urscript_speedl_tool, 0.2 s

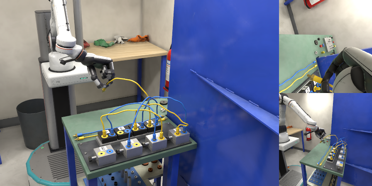R -146 549 1287, 43 85 -32, 66 -5 75, 0, tips 24 56 155, 27 72 156, 10 64 89, -15 61 79, -31 60 72. Base. Camera 787, 1 41 91, 100 -2 0

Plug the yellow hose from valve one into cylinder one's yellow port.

speedl(in_tool([-0.233, -0.018, 0.003, 0.10, -0.62, 0.22]), a=5)
rq_move(255)
set_thumb([0.000, -0.010, 0.009])
set_index([0.000, 0.008, 0.009])
set_middle([0.000, 0.000, 0.000])
set_ring([0.000, 0.000, 0.000])
set_little([0.000, 0.000, 0.000])
set_base([0.000, 0.000, 0.00])
